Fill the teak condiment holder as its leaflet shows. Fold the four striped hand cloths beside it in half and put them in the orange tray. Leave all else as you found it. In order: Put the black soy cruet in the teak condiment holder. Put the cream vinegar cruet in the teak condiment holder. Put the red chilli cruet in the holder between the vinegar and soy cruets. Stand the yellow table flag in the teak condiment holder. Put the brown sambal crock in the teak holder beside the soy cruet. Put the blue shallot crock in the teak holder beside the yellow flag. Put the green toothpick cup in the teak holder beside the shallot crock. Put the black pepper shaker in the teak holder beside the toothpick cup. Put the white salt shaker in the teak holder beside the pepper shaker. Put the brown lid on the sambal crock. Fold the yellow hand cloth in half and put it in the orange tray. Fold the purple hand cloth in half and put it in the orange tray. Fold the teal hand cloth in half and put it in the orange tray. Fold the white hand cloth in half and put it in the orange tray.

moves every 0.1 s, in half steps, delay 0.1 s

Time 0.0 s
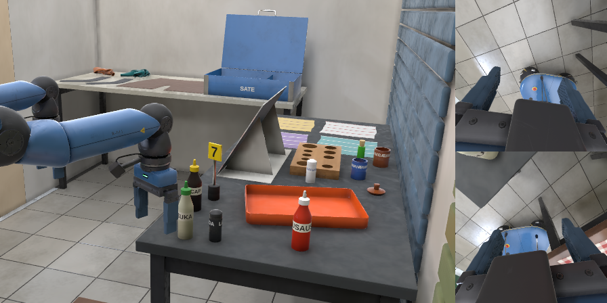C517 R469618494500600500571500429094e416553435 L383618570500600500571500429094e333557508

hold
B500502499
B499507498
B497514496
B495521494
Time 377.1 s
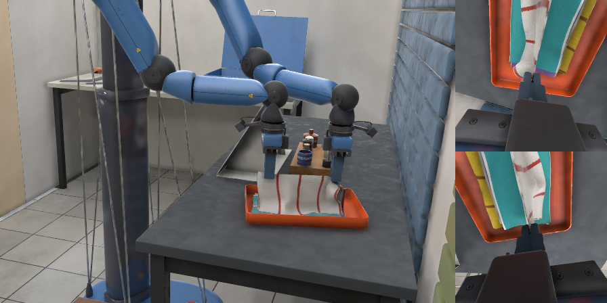C517 R537615570500600500499500400003e458546578 L584615569500600500502500600002e527542623

R500514520 L500514520
R500514520 L499516521500500500500
R502514521 L500516520
R500516523 L502516521
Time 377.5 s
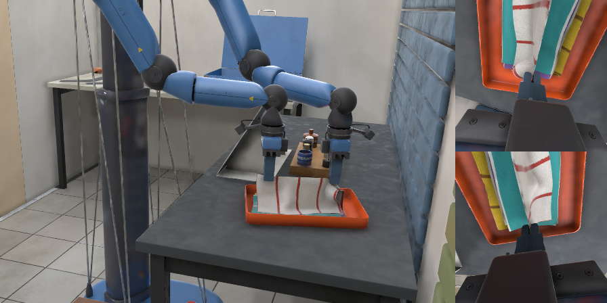C517 R537618574500600500499500400003e459545579 L584618573500600499501501600002e526544626

R499516521 L502516521
R500516520 L500516520
R500516520 L500516520
R500516520 L500518520
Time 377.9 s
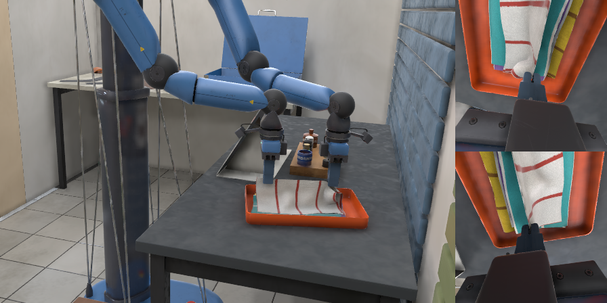C517 R537622579500600500499500400003e460545581 L584622578500600499501501600002e525545629

R500518520 L500518520
R500518520 L500518520
R500518520 L500518520
R499518518 L500518520
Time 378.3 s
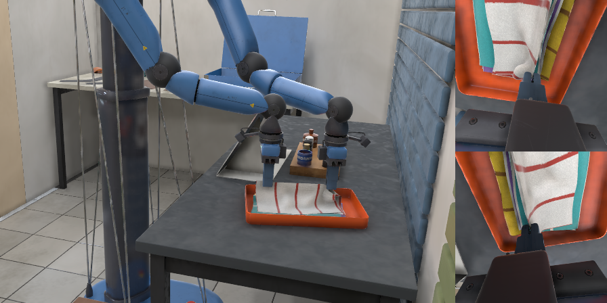C517 R537626583500600500499500400003e461544583 L584626582500600500501500600002e524546631

R499518518 L499518518
R500518520 L499518518
R500518520 L502518518
R500518517 L502520518
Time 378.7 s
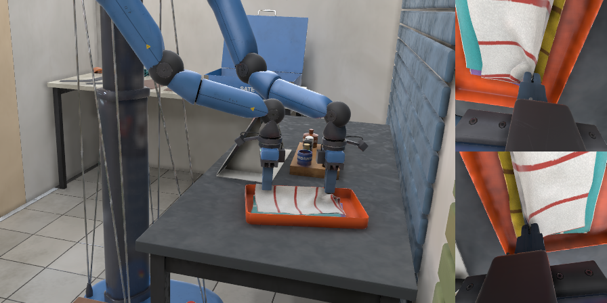C517 R538631587500600500499500400003e463543584 L584631587500600499501501600002e524547633

R500518517 L499518518
R500512514 L500512514
R500506508 L501508507
R499504504 L500504503
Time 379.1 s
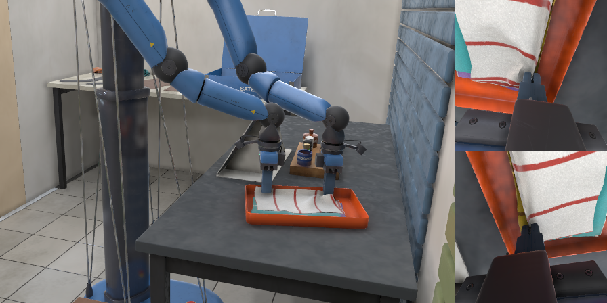C517 R538634591500600500499500400003e466541586 L584634590500600499501501600002e523548634

hold
hold
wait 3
R500500497
hold
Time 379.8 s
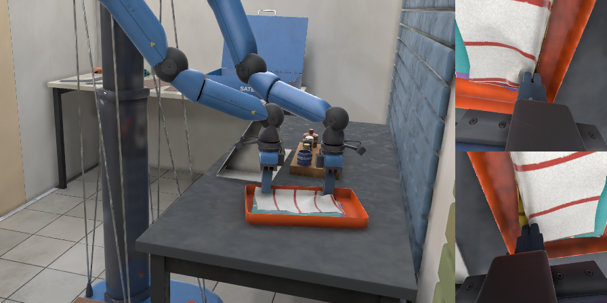C517 R538634591500600500499500400003e466541586 L584635590500600500501500600002e524548634

R500498500
hold
hold
R500500500
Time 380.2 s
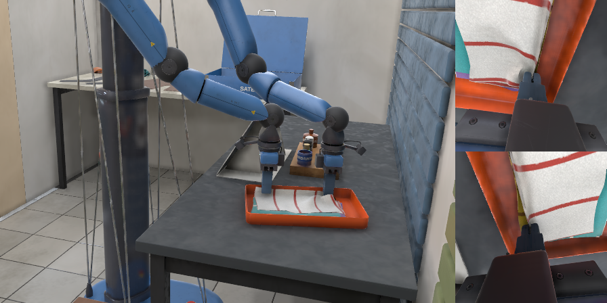C517 R538634591500600500499500400003e466541586 L584634590500600500501500600002e524548634

R500500500500500500512 L500498500500500500512
R500500503 L499498501
R499498504500500500522 L500498503501502501522
R500498506 L500498506
R500496503 L499496504
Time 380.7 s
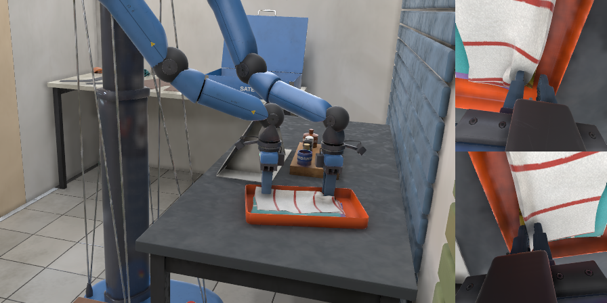C517 R538634591500600500499500400019e466541586 L584634590500600500502500600024e524548634

R500494503 L499494504
R499490501 L500490503
R499486501 L500486500
R500480500 L499480499
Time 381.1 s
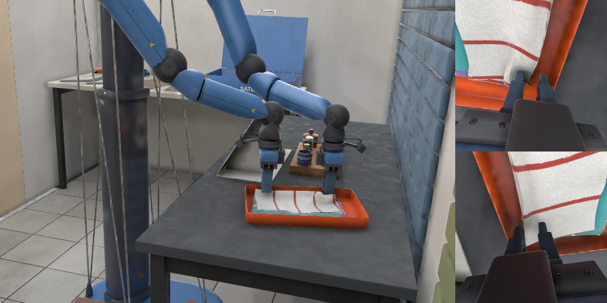C517 R538633592500600500499500400025e465541586 L584633591500600500502500600024e523548635

R500472497 L500472497
R500468494 L500468494
R499466493 L499466493
R499472493 L499474493
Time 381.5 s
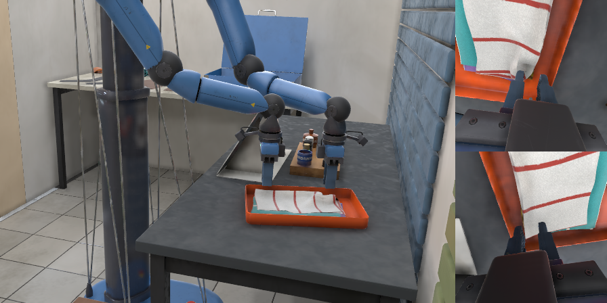C517 R538627591500600500499500400025e462543586 L584626590500600500502500600024e522549636

L500488497
L501496499
hold
hold
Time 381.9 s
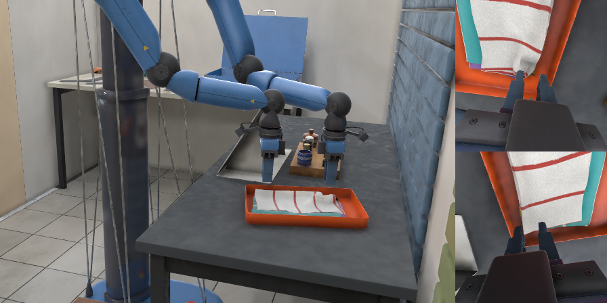C517 R537624590500600500499500400025e461544585 L584624590500600500502500600024e521549636

hold
R498488487 L500496494
R497474472 L500492489
R495464456499502499500 L500490480500498497500
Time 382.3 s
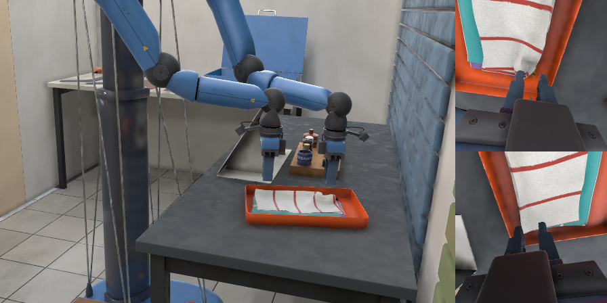C517 R537622588500600500499500400025e460545585 L584623589499600500502500600024e522549636

R495458445499502499504 L501490476500498497497
R491456441500496500500 L501494473
R488456441500492500510 L501498473
R487456442500490500500 L503500472
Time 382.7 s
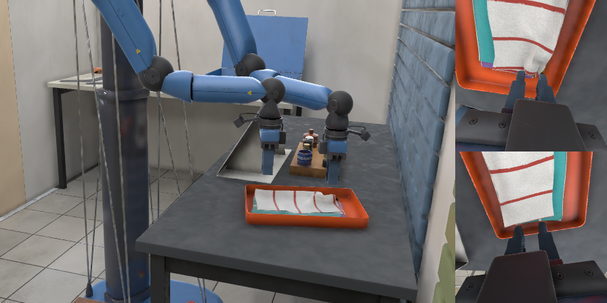C517 R536613576501600500500500400025e457547581 L585622583501600500501500600021e523547633

R484458442499488501517 L501500473500500500496
R484458442499486501500 L501502473
R484458442500486500506 L501502473
R484458442500486500500 L500502472
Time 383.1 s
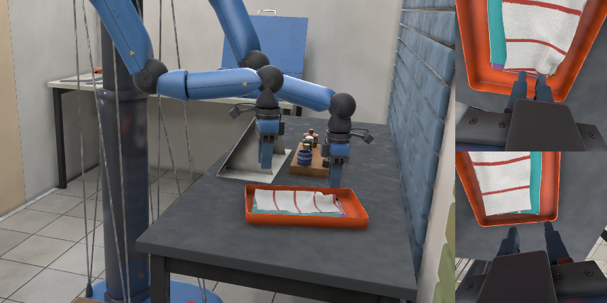C517 R533603563501600500510500401047e454548577 L585622577500600500501500600017e526545628

R484460445500488500503 L498502473500500500497
R488470458499490501500 L500500480
R491482475499494501500 L501500487
R497490489
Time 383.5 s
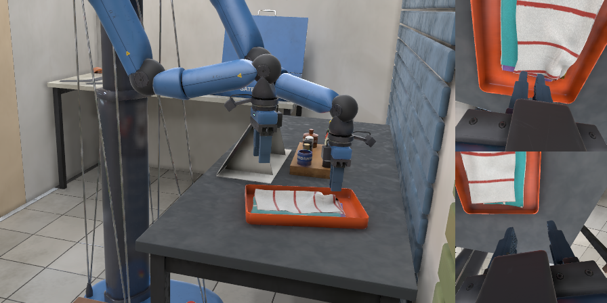C517 R530596553500600500519500402050e453548573 L585623572501600501501499600014e528542624

hold
hold
hold
L499504501
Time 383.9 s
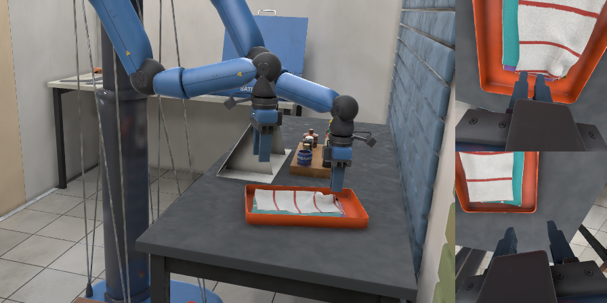C517 R529595552500600500519500402050e453548572 L585623572501600500501500600014e529541623

L500510503
L501514504
L501516504
L501518504499500501500
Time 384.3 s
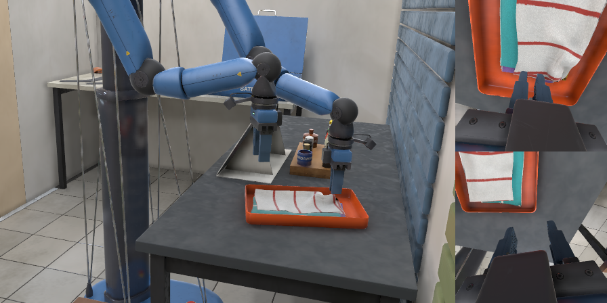C517 R529595552500600500519500402050e453548572 L585625572500600500501500600014e529541623

L503518506
L503518506
L501518504
L500518503
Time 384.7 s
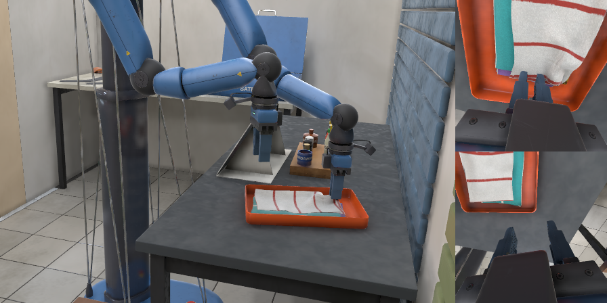C517 R530595552500600500519500402050e453548572 L586630573500600500501500600014e531540623

L501518504
L501516507
L501514510
L500514511
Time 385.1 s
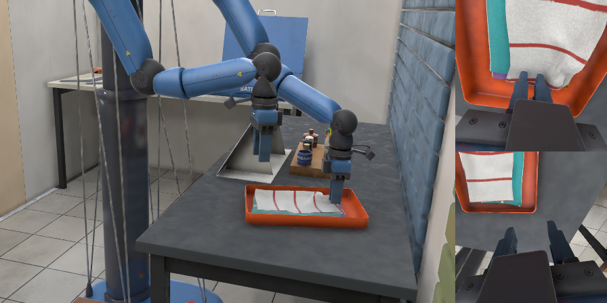C517 R530595552500600500519500402050e453548572 L586634575500600500501500600014e533538622

L500510514
L500508517
L499504518
L500500520
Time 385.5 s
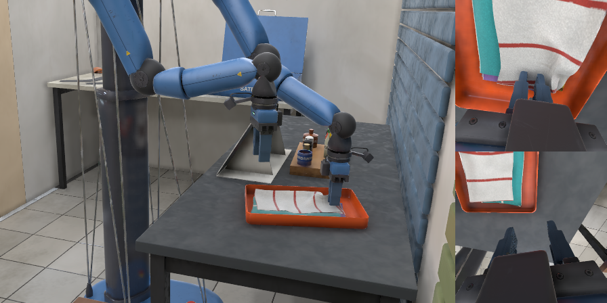C517 R530595552500600500519500402050e453548572 L586636578500600500501500600014e533539623

L500500520
L500500520
L500500520
L500498520
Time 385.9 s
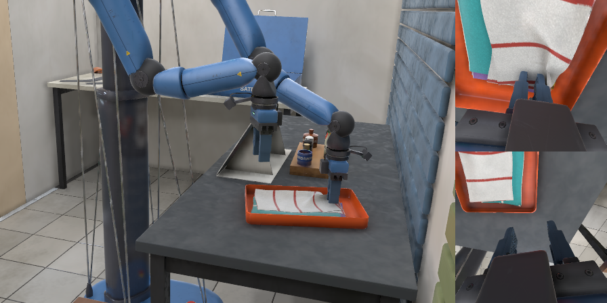C517 R529595552500600500519500402050e453548572 L586636582500600500501500600014e530542627

L500496520
L497496520
L500494517
L500492517
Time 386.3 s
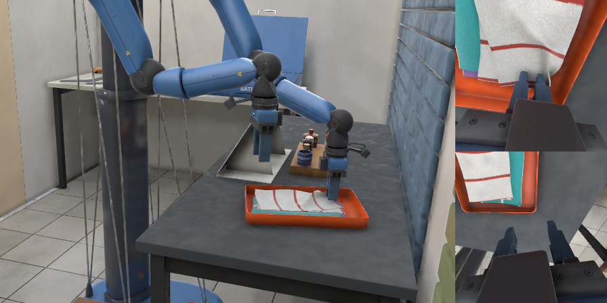C517 R530595552500600500519500402050e453548572 L586635586500600500501500600014e528544630

L500488517
L499488516
L500486511
L500484506
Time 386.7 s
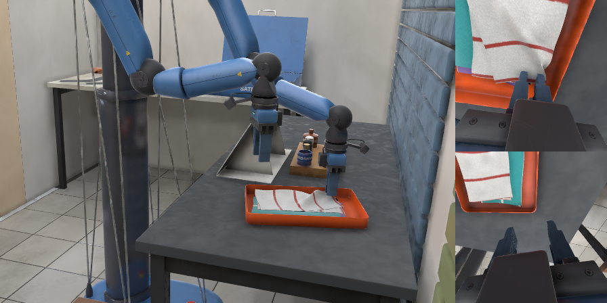C517 R530595552500600500519500402050e453548572 L586633590500600500501500600014e525547634

L499482501
L499482499
L500480497
L500480497
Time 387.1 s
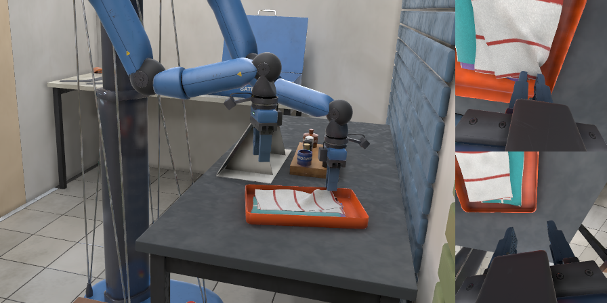C517 R529595552500600500519500402050e453548572 L586629590500600500501500600014e524548635

L499480499
L499486499
L499492499
hold
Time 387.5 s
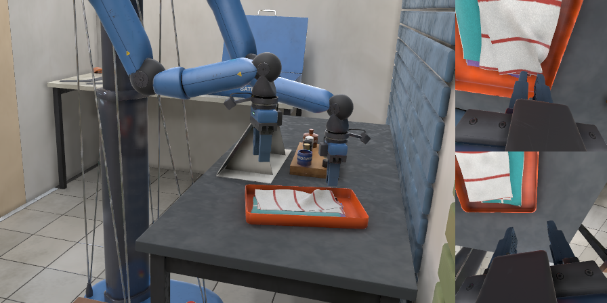C517 R529595552500600500519500402050e453548572 L586625590500600500501500600014e523548635

hold
L500502492
L501504484500502500500
L503508477
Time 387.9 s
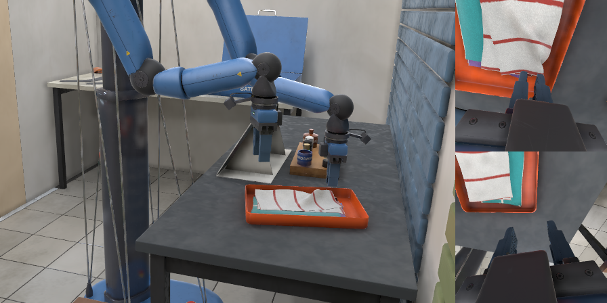C517 R529595552500600500519500402050e453548572 L586626589500600500501500600014e523548635

L503510472
L501512470
L501514473
L500520483
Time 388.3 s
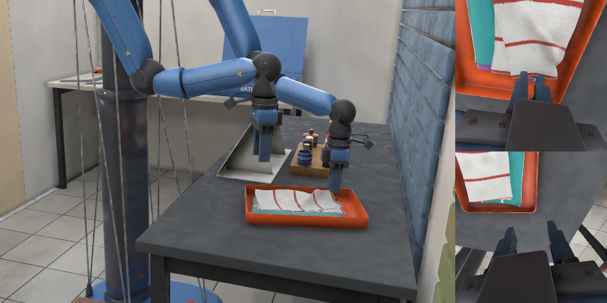C517 R530595552500600500519500402050e453548572 L587628582500600500502500600014e527545630

L500524492
L500520497
L500512497
L500506500
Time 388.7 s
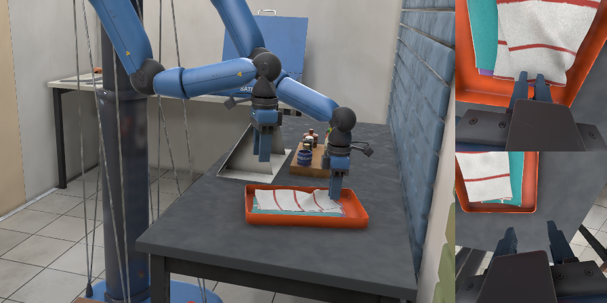C517 R530595552500600500519500402050e453548572 L587633581500600500502500600014e530542627

hold
hold
hold
L500500500
L500502500
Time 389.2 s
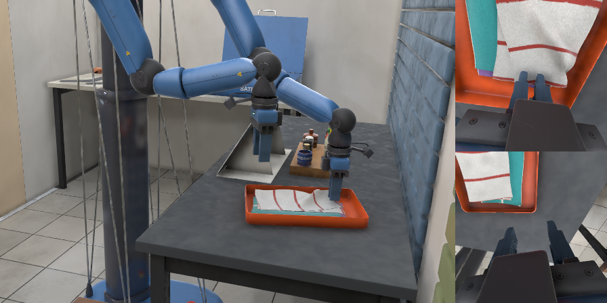C517 R529595552500600500519500402050e453548572 L587633581500600500502500600014e530542627

L500504500
hold
L500502500
L500502500
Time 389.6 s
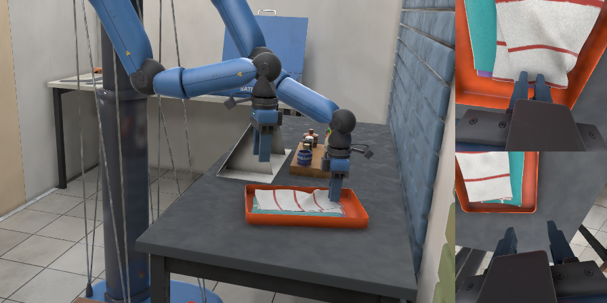C517 R530595552500600500519500402050e453548572 L587634581500600500502500600014e530542626

L500502500
L500504500
hold
L500502500
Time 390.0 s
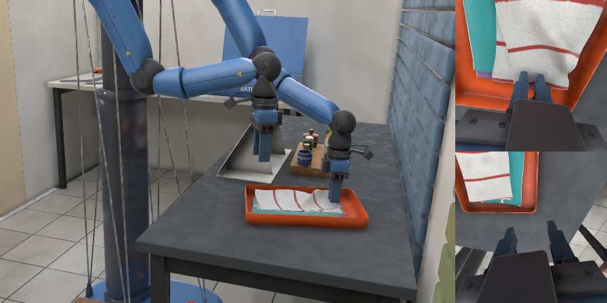C517 R529595552500600500519500402050e453548572 L587635580500600500502500600014e531541626

L499502501
L499504501
hold
L500502500
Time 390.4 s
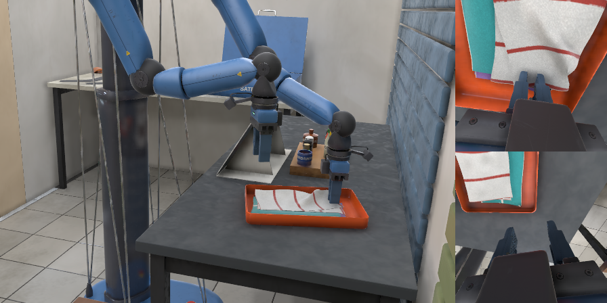C517 R529595552500600500519500402050e453548572 L587636581500600500502500600014e531541626

L500502500
L500502500
L500502500
L500502500
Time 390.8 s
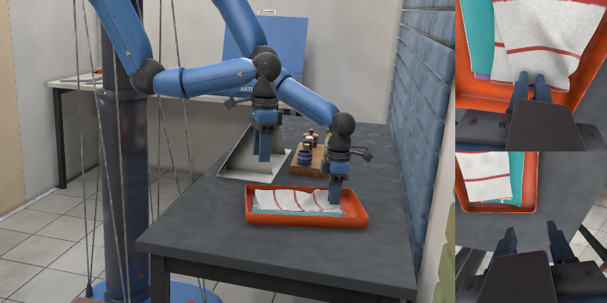C517 R530595552500600500519500402050e453548572 L587636581500600500502500600014e532540625

L500502500
L500502500
L500504500
hold
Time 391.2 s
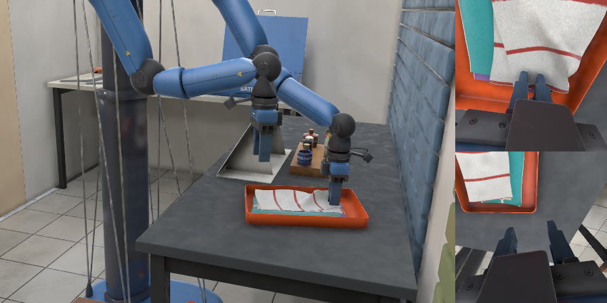C517 R529595552500600500519500402050e453548572 L587637581500600500502500600014e532540625

L500502500
L499504499
hold
L499502501
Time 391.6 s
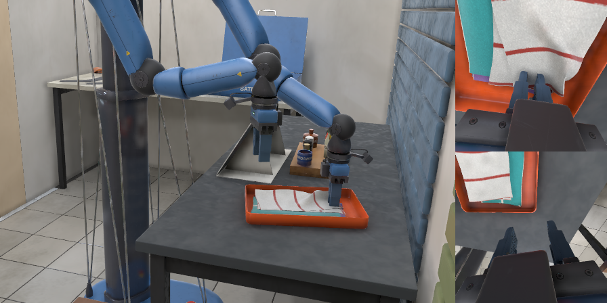C517 R529595552500600500519500402050e453548572 L587638580500600500502500600014e533539624

L499504501
L500506500
hold
L500500500
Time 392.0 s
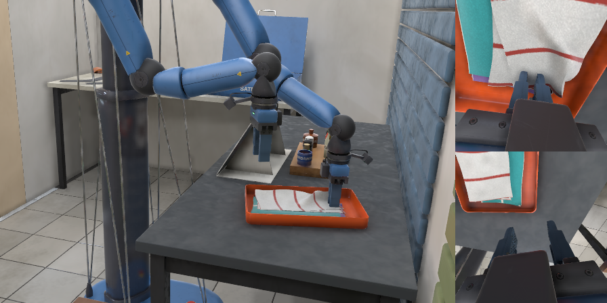C517 R529595552500600500519500402050e453548572 L587638580500600500502500600014e534539624

hold
hold
hold
hold
hold
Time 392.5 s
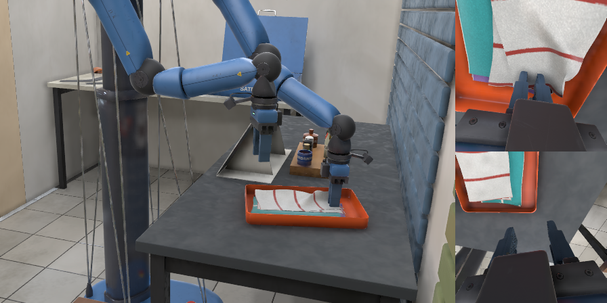C517 R529595552500600500519500402050e453548572 L587638580500600500502500600014e533539624

hold
L499500499500500497500
L499500496500498494500
L499500496500498494500
L499500493500500494500
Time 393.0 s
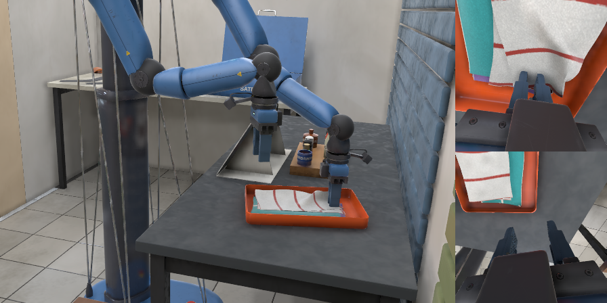C517 R529595552500600500519500402050e453548572 L587638580502600500501500600014e532540624

L499500493500500494500
L500500494500500494500
L499500496500500494500
L499500496500500494500
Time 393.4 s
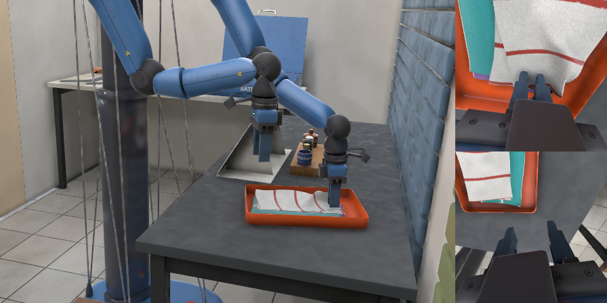C517 R529595552500600500519500402050e453548572 L587638579506600500501500600014e530541625

L499500496500500494500
L499500493500500494500
hold
hold
